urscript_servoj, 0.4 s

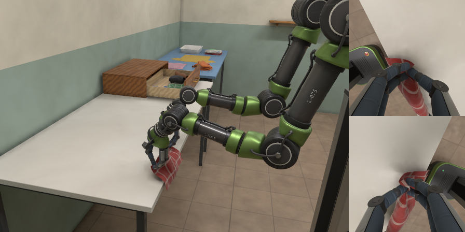R joints -11 9 91 10 -59 165, 586 -107 54, 3 1 -100, -91 -41 -3, 0, tips 0 -7 146, 12 6 147, -12 5 147. L joints -14 9 91 10 -56 166, 585 78 54, 7 -3 -100, 90 -44 7, 0, tips 0 10 145, 12 -2 145, -12 -2 147. Torso joints 674. Base. Camera 311 1011 642, 20 -91 -37, -97 -23 3
servoj([-0.1869, 0.1572, 1.5932, 0.1812, -1.0364, 2.8738]) # right
rq_move(255) # right
set_thumb([0.000, -0.007, 0.146]) # right
set_index([0.012, 0.006, 0.147]) # right
set_middle([-0.012, 0.005, 0.147]) # right
servoj([-0.2446, 0.1504, 1.5923, 0.1707, -0.9850, 2.8896]) # left
rq_move(255) # left
set_thumb([0.000, 0.010, 0.145]) # left
set_index([0.012, -0.002, 0.145]) # left
set_middle([-0.012, -0.002, 0.147]) # left
set_torso([0.674])
set_base([0.000, 0.000, 0.0000])

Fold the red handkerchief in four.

servoj([-0.1811, 0.2520, 1.4616, 0.1625, -1.0138, 2.8915]) # right
rq_move(254) # right
set_thumb([0.000, 0.004, 0.140]) # right
set_index([0.012, -0.002, 0.144]) # right
set_middle([-0.012, -0.003, 0.144]) # right
servoj([-0.2352, 0.2567, 1.4532, 0.1517, -0.9848, 2.9089]) # left
rq_move(254) # left
set_thumb([0.000, 0.000, 0.140]) # left
set_index([0.012, 0.003, 0.143]) # left
set_middle([-0.012, 0.007, 0.142]) # left
